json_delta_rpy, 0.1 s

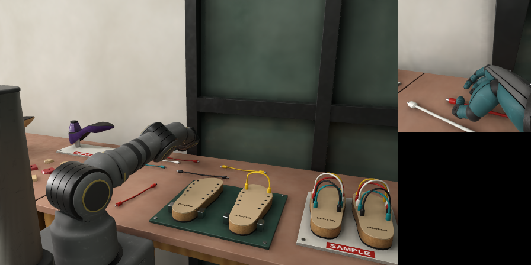R 727 168 30, 1 78 -62, 100 -1 0, 11, tips 15 23 90, 15 56 91, 5 36 62. Base. Camera -409 -466 454, 89 38 -26, 39 -92 -1

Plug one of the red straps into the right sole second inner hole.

{"arm": {"position": {"x": -0.6, "y": 3.5, "z": -2.8}}}
